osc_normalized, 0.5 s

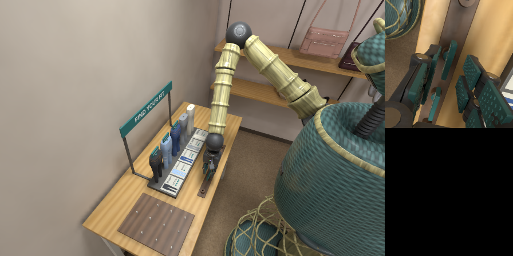R 497 -67 81, 1 0 -100, 100 -8 1, 32. Camera 413 579 963, 21 -71 -67, -95 -32 4

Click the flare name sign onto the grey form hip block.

[0.003, 0.003, -0.221, 0.003, 0.000, 0.014, 0.42]
